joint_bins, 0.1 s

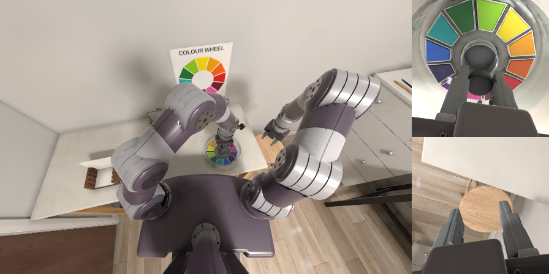R joints 27 12 36 103 0 28 -159, 360 -338 913, 0 0 -100, 73 68 0, 46. L joints -46 25 30 93 0 31 153, 331 -93 894, 1 0 -100, 96 28 0, 29. Torso joints 701. Base. Head 0 60. Camera 8 -2 1560, 50 0 -87, 0 -100 0

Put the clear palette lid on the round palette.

128 128 128 128 128 128 128 124 128 129 129 127 128 127 128 52 128 128 128 128 128 128
